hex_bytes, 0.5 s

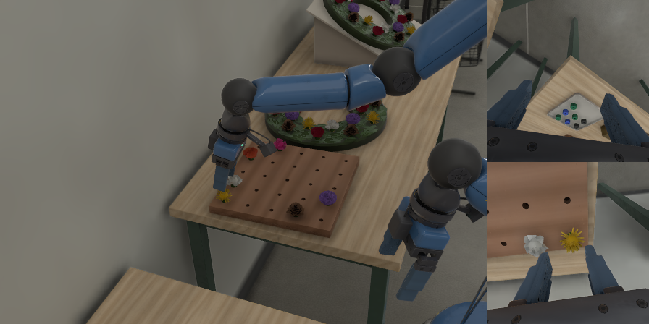R -100 788 1042, -23 97 8, -31 0 -95, 46. L 209 731 681, -30 95 -2, 8 0 -100, 94. Base. Camera 1618, -4 58 81, 100 7 0

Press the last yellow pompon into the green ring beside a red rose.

7F28578258058057F1826800800800800800800000800800800
